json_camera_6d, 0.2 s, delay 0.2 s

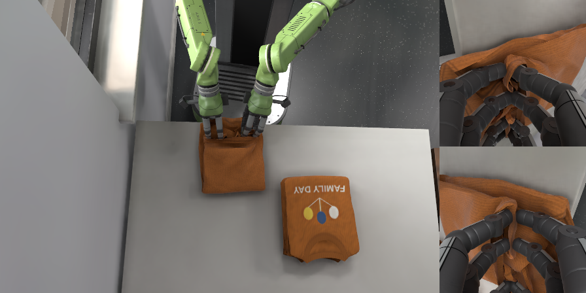R -17 -39 1228, 9 79 61, -5 -61 79, 0, tips 19 -5 147, 18 10 146, -18 6 147, -18 -10 148. L 92 -43 1224, -22 78 58, 5 61 -79, 0, tips 19 2 146, 18 -14 146, -18 -6 148, -18 4 148. Base. Camera 1203, 0 -25 -97
{"right": {"position": [-0.017, -0.039, 1.228], "rotation": [-0.994, 0.105, 0.012, -0.054, -0.608, 0.792], "gripper": 0.000, "thumb": [0.019, -0.005, 0.147], "index": [0.018, 0.010, 0.146], "middle": [-0.018, 0.006, 0.147], "ring": [-0.018, -0.010, 0.148]}, "left": {"position": [0.092, -0.043, 1.224], "rotation": [0.975, 0.147, 0.169, 0.046, 0.607, -0.793], "gripper": 0.000, "thumb": [0.019, 0.002, 0.146], "index": [0.018, -0.014, 0.146], "middle": [-0.018, -0.006, 0.148], "ring": [-0.018, 0.004, 0.148]}, "base": [0.000, 0.000, 0.000]}

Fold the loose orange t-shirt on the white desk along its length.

{"right": {"position": [-0.017, -0.043, 1.231], "rotation": [-0.994, 0.105, 0.013, -0.054, -0.610, 0.791], "gripper": 0.000, "thumb": [0.019, 0.019, 0.132], "index": [0.018, -0.023, 0.126], "middle": [-0.018, -0.030, 0.123], "ring": [-0.018, 0.027, 0.124]}, "left": {"position": [0.092, -0.047, 1.226], "rotation": [0.974, 0.146, 0.170, 0.047, 0.609, -0.792], "gripper": 0.000, "thumb": [0.019, -0.021, 0.131], "index": [0.018, 0.020, 0.127], "middle": [-0.018, 0.030, 0.123], "ring": [-0.018, -0.033, 0.122]}, "base": [0.000, 0.000, 0.000]}
